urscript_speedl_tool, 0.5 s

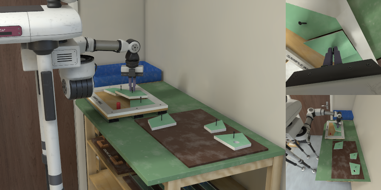R -58 642 2077, -1 100 1, 100 1 -2, 6. Base. Camera 729, 0 31 95, 100 1 0

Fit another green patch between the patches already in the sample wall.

speedl(in_tool([0.002, 0.003, 0.020, 0.00, 0.00, 0.00]), a=5)
rq_move(254)
set_base([0.000, 0.000, 0.000])
